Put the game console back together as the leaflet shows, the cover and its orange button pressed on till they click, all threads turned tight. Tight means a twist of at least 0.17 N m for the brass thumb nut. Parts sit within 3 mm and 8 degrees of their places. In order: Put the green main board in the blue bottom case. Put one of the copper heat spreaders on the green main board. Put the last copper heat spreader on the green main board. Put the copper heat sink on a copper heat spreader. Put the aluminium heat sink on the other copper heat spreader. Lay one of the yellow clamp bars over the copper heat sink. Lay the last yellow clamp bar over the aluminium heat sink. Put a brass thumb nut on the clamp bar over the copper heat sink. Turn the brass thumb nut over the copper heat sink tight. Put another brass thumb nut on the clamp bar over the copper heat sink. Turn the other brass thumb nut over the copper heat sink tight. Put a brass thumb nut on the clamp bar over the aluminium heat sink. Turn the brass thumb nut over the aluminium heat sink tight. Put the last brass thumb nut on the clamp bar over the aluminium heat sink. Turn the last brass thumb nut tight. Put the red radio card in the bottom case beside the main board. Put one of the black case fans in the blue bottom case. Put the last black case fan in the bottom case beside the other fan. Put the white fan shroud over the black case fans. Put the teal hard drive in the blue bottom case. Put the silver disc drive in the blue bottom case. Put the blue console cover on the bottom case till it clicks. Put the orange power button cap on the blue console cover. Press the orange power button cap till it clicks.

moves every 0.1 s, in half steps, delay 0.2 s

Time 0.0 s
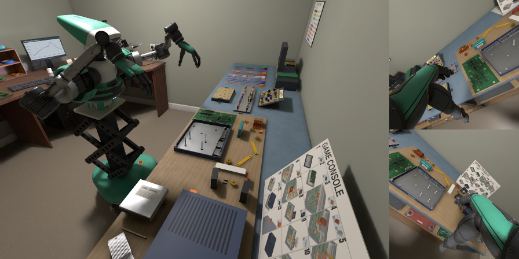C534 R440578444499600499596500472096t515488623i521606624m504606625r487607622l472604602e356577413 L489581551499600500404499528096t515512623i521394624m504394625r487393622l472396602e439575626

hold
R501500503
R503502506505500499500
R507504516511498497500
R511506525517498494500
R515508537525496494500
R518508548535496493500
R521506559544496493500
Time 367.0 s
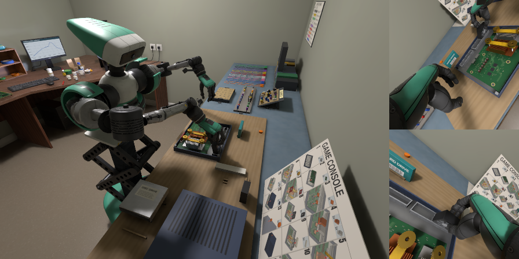C534 R523640435512599497593487466020t514530625i524565625m506565625r490543556l478541551e448576374 L515621517500600500429500570032t515477624i524430625m506430625r490460566l479461560e445599592

Rt502516495i499491497
R500498500
R500488500
R499482502
R499484502
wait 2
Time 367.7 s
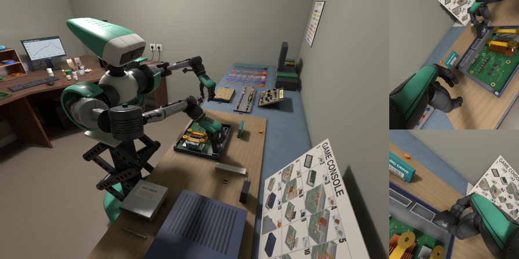C534 R522638435512599497593488466020t514530625i524565625m506565625r490543556l478541551e447575374 L515621517500600500429500570032t515477624i524430625m506430625r490460566l479461560e445599592

hold
R504498498502500508500
R509498496503500518500
R511498497505500524500
R510498499506500525500
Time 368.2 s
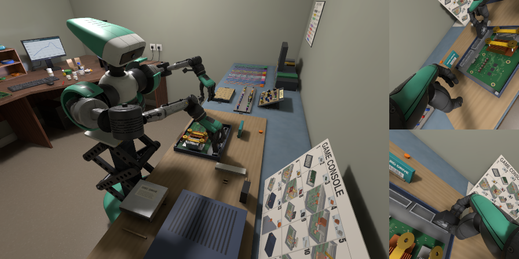C534 R523638435508600498594491466020t514530625i524565625m506565625r490543556l478541551e448575374 L515621517500600500429500570032t515477624i524430625m506430625r490460566l479461560e445599592

R508496498506500525500
R508496498505500524500
R512496495503502518500e512496519
R514496496501500510500
R511496497501500503500
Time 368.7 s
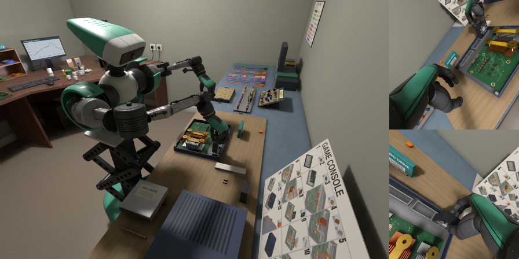C534 R525637435486599502593514466020t514530625i524565625m506565625r490543556l478541551e450575378 L515621517500600500429500570032t515477624i524430625m506430625r490460566l479461560e445599592

hold
hold
hold
R500498500498500499500
R500498500495502497500
R499500502495502497500
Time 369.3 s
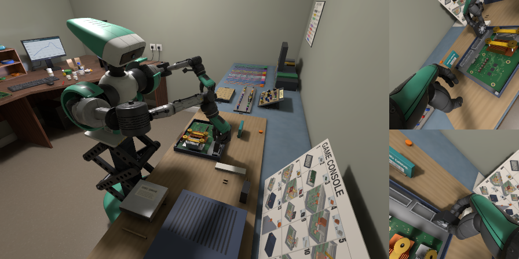C534 R527637434484599503592516466020t514530625i524565625m506565625r490543556l478541551e451575380 L515621517500600500429500570032t515477624i524430625m506430625r490460566l479461560e445599592

R497504501
R498508499
R499508497
R500506500t503516495m500492497
R500504500
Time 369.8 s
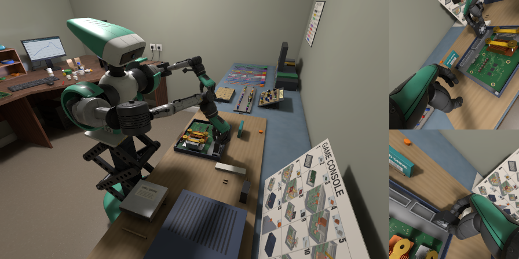C534 R526638434485599500592514464020t514530625i524565625m506565625r490543556l478541551e452575380 L515621517500600500429500570032t515477624i524430625m506430625r490460566l479461560e445599592

hold
R500502500
R500504500
hold
R500502500
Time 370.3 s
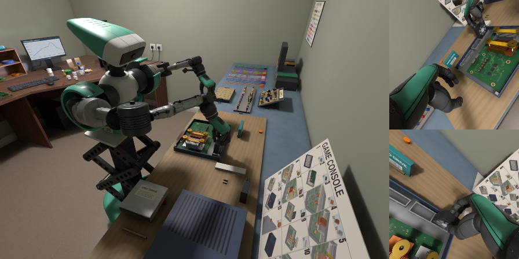C534 R527639434485599500592514464020t515530625i524565625m507565625r490543556l478541551e452576380 L515621517500600500429500570032t515477624i524430625m506430625r490460566l479461560e445599592

R500502500
R500504500
hold
R500498500
R498498499
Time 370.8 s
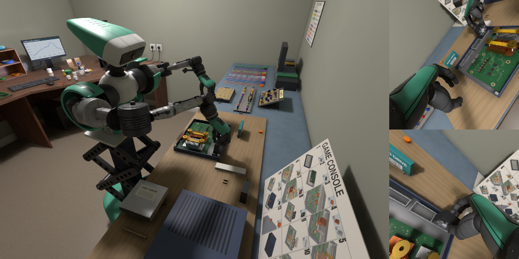C534 R527640434485599500592514464020t515530624i524565625m507565625r490543556l478541551e452576380 L515621517500600500429500570032t515477624i524430625m506430625r490460566l479461560e445599592

hold
hold
hold
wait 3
R501498498
R503498495
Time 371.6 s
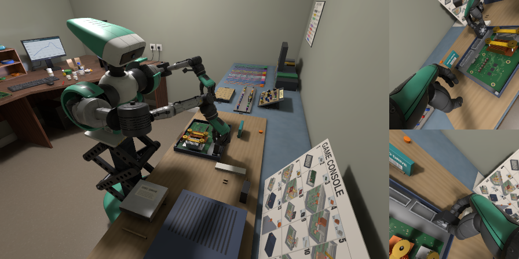C534 R527640434485599500592514464020t515530624i524565625m507565625r490543556l478541551e452576380 L515621517500600500429500570032t515477624i524430625m506430625r490460566l479461560e445599592

R504498493
R503500495497500501500
R503502499495500501500
R501506505491500504500
R502506508487498502500
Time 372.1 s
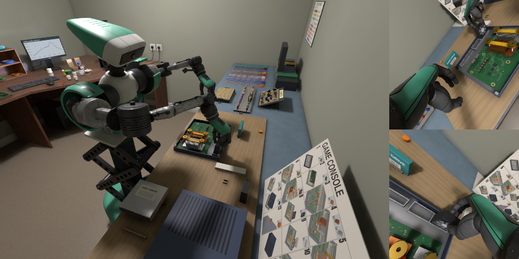C534 R527640433485599500592514464020t515530624i524564625m507565625r490543556l478541551e452576380 L515621517500600500429500570032t515477624i524430625m506430625r490460566l479461560e445600592

R499506509489498496500
R495504504492500490500
R491504504495500485500
R490504506496500484500
R490506506496500486500
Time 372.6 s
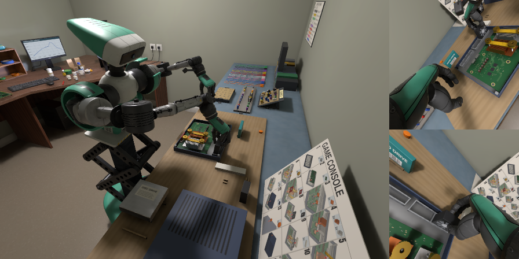C534 R527641435487599491593509464020t514530624i524564625m507565625r490543556l478541551e454576384 L515621517500600500429500570032t515477624i524430625m506430625r490460566l479461560e445599592

R495510501497500494500
R499510502
R499508502
R500506500
hold
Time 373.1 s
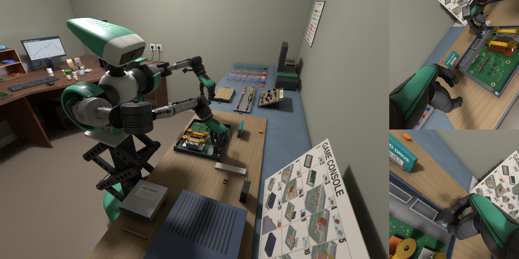C534 R525643435495599489593501464020t515530624i524564625m507565625r490543556l478541551e453576382 L515621517500600500429500570032t515477624i524430625m506430625r490460566l479461560e445600592

R500506500
hold
hold
R500500500
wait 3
R500500500t504517495i498492498
hold
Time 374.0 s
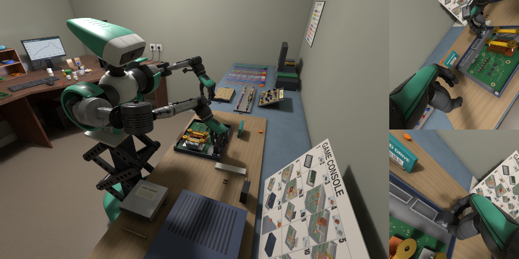C534 R525643435495599489593501464020t514530624i524564625m507565625r490543556l478541551e453576383 L515621517500600500429500570032t515477624i524430625m506430625r490460566l479461560e445600592

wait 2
Rt504516495i499493498
R500504500t502508498i499496499m500496499
R498506499500498500500t500499500i500501500m500501500
R498506499500500500500
R500504500t500499500i500502500m500502500
R500494500500502500500t500498500i500502500m500502500
R500486500t500497500i500503500m500503500
R500478500t500496500m500503500
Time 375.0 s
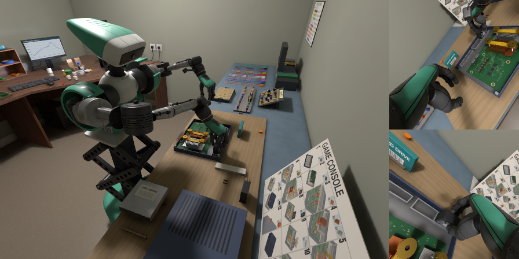C534 R525644435495599489593501464024t514528624i523566625m507566625r490543556l478541551e453576382 L515621517500600500429500570032t515477624i524430625m506430625r490460566l479461560e445600592

R499474497r500499502l500499501
R503466488t501496500i500504500m500504500r500498506l501498505
R508462475r500499504l500499504
R515466451503502499500m499502500r500499507l501499506
R521476429504504498500t500499500e473490463
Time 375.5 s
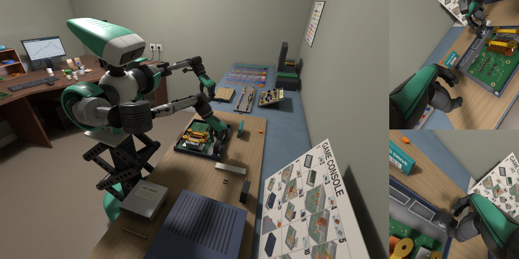C534 R525640435495599489593501464031t514523624i523569625m507570625r490542557l478541551e452574382 L515621517500600500429500570032t515477624i524430625m506430625r490460566l479461560e445600592

R526486409506504497500r500499504l501500504e468500456
R529494399506504497500r500500502l500500502e466508455
R531498393506504497500e467512457
R532500391506504497500e470510464
R532500391506504497500e473510470
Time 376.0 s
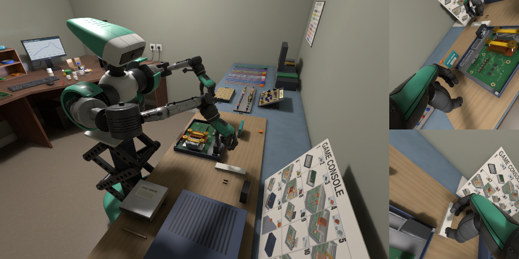C534 R532633416496600493592501461037t515521624i523573625m506573625r490540566l479539559e446573372 L515621517500600500429500570032t515477624i524430625m506430625r490460566l479461560e445599592

R531500393505506496500
R530500394505506496500
R528504401504504498500
R526506413
R522512427501500498500
